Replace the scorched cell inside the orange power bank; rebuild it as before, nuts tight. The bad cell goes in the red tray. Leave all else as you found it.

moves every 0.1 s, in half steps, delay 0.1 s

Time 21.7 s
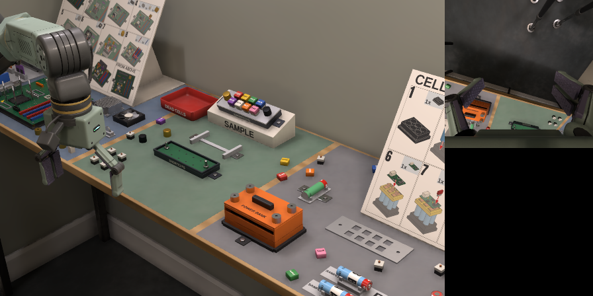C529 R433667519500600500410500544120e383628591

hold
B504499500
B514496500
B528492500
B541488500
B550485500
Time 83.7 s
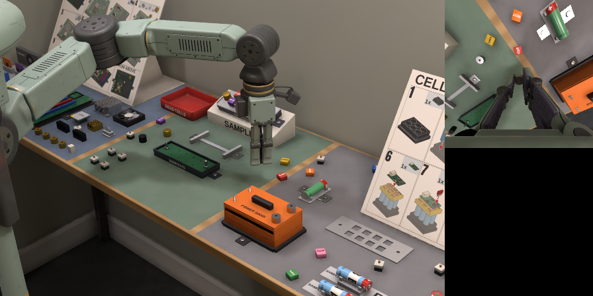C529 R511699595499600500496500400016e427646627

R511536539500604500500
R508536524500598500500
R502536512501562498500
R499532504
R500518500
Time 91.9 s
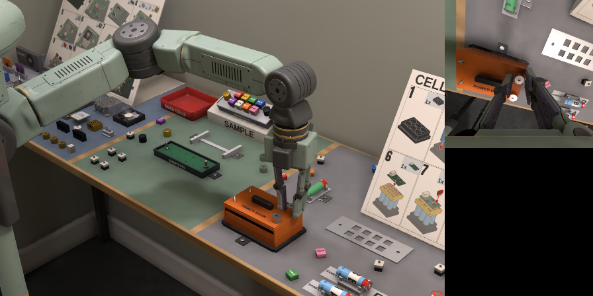C529 R523696543500600500576500435023e453640600

R502500501500618500500
R500500500500618500500
R500500500500618500500
R500500500500620500500
R500500500501616498500
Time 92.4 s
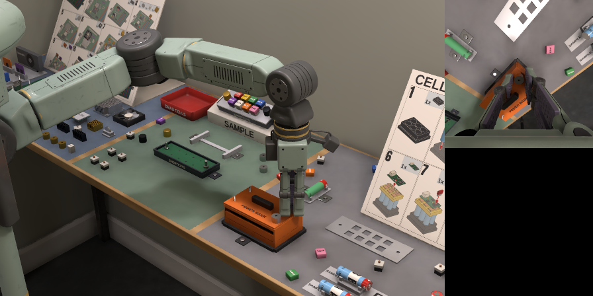C529 R523696543499600500475500403023e454643600

R500500500501618498500
R500500500500618500500
R501500498500618500500
R501502498500618500500
R500502500500620500500
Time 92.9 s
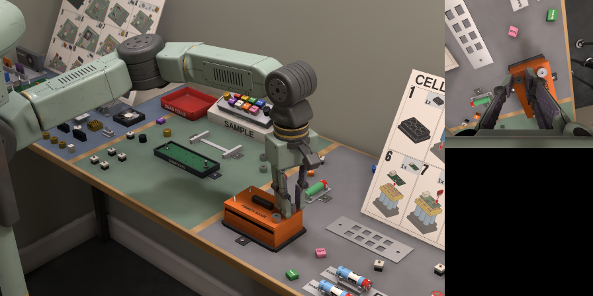C529 R523696543500600500402500480023e454646600

R500500500500618500500
R500498500500620500500
R500500500500618500500
R500500500500620500500
R500500500500618500500
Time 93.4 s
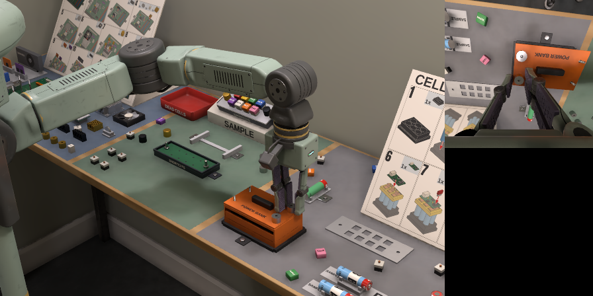C529 R523696543500600500439500579023e454648600

R498500499500618500500
R498500499500620500500
R500500500500610500485e503512499
R500500500501570498500
R500502500500518500500
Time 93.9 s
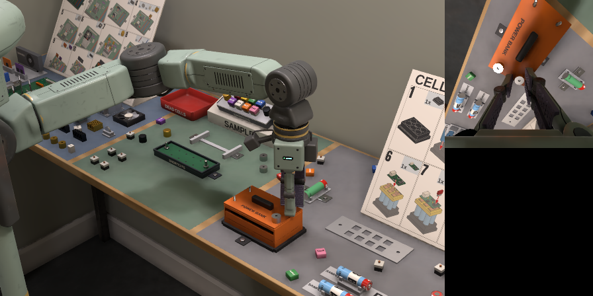C529 R523696543500600500531500595020e454650600

R500500500500456500500
R502500501500406500500
R502500501500384500500
R502500501500380500500
R500500500500380500500
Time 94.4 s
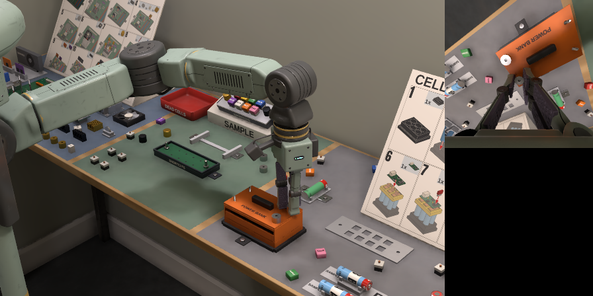C529 R523696543500600500455500589016e454648600

R500500500500380500500
R499500502500382500500e500498500
R499500502500380500500
R499500502500380500500
R499500502500380500500
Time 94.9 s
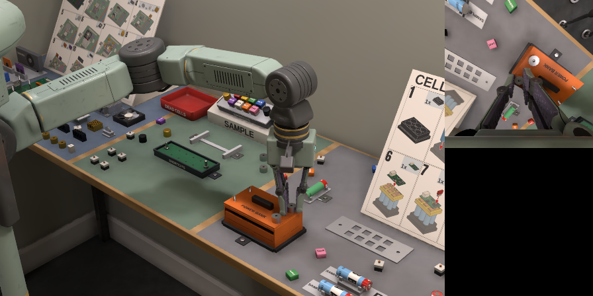C529 R523696543500600500400500497016e454646600

R499500502500382500500
R499500502500382500500
R497500501500380500500
R497500501500380500500
R497500501500380500500e500494500
